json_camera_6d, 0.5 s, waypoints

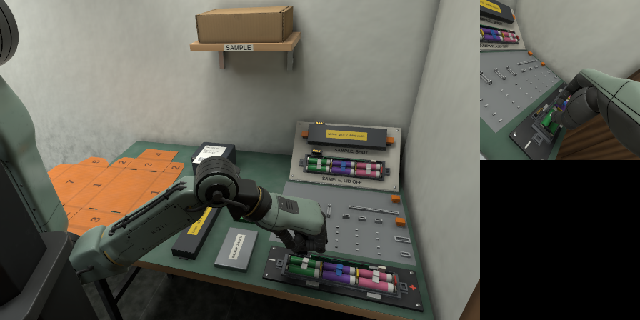R 137 179 658, 25 78 58, 97 -20 -15, 8, tips 20 37 148, 21 76 150, 8 52 88, -13 48 79. Base. Camera 578, -6 -86 -51
{"arm": {"position": [0.137, 0.179, 0.658], "rotation": [0.002, -0.596, 0.803, 0.968, -0.201, -0.152], "gripper": 0.008, "thumb": [0.020, 0.037, 0.148], "index": [0.021, 0.076, 0.150], "middle": [0.008, 0.052, 0.088], "ring": [-0.013, 0.048, 0.079]}, "base": [0.000, 0.000, 0.000]}

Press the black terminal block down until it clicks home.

{"arm": {"position": [0.137, 0.170, 0.675], "rotation": [-0.478, -0.412, 0.775, 0.781, -0.603, 0.161], "gripper": 0.008, "thumb": [0.020, 0.037, 0.148], "index": [0.020, 0.076, 0.150], "middle": [0.007, 0.052, 0.090], "ring": [-0.013, 0.048, 0.079]}, "base": [0.000, 0.000, 0.000]}
